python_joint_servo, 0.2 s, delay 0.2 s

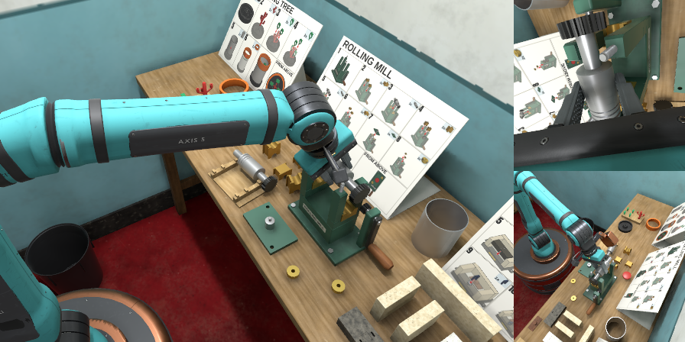R joints 21 -1 100 7 54 -105, 711 -229 196, 46 -8 -88, -87 14 -47, 41. Camera 226 -553 800, 43 53 -73, 77 -64 0
arm.servo_j([0.369, -0.018, 1.742, 0.119, 0.938, -1.828])
arm.gripper.move(0.041)

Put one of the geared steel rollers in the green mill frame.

arm.servo_j([0.368, -0.007, 1.840, 0.129, 0.828, -1.845])
arm.gripper.move(0.031)
